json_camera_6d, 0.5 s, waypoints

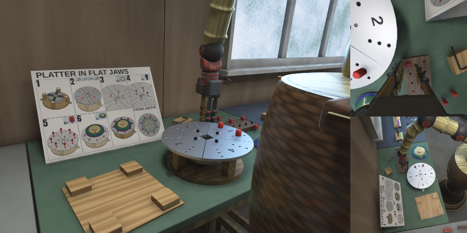R 120 31 920, -3 95 31, -45 -29 85, 31. Camera 1202, 3 -95 -32
{"arm": {"position": [0.120, 0.031, 0.920], "rotation": [-0.895, 0.108, -0.434, -0.446, -0.290, 0.847], "gripper": 0.031}}

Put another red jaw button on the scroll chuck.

{"arm": {"position": [0.117, 0.049, 0.927], "rotation": [-0.895, 0.112, -0.432, -0.445, -0.294, 0.846], "gripper": 0.031}}
